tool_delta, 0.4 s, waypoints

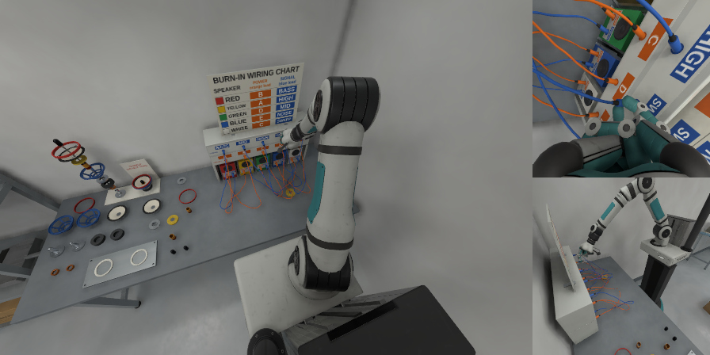R 98 667 745, -28 80 54, 16 -51 84, 29, tips 0 45 54, -14 7 64, 10 1 140, -11 7 141, 15 1 66. Base. Camera 919, 0 80 61, 100 0 0

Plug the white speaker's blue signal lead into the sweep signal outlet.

R505511507502499506486t500495516i519490460m490501497r510494493l481504453 B500500500
